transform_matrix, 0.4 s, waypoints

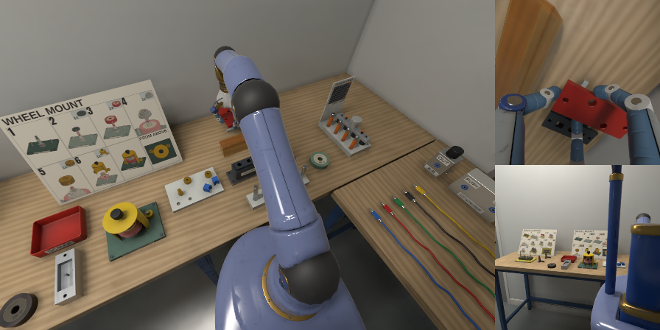R 667 38 66, 0 0 -100, 97 24 0, 53, tips 0 -34 146, 30 17 146, -31 17 146. Base. Head -14 54. Camera 11 133 667, 57 -14 -81, -24 -97 0
matrix: -0.243 0.970 0.003 0.667 0.970 0.243 -0.002 0.038 -0.003 0.003 -1.000 0.066; gripper: 0.053; thumb: 0.000 -0.034 0.146; index: 0.030 0.017 0.146; middle: -0.031 0.017 0.146
base: 0.000 0.000 0.000
head: -0.246 0.943

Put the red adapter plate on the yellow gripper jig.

matrix: -0.498 0.867 -0.008 0.597 0.867 0.498 0.001 0.086 0.005 -0.006 -1.000 0.115; gripper: 0.038; thumb: 0.000 -0.023 0.142; index: 0.013 0.008 0.140; middle: -0.014 0.008 0.141
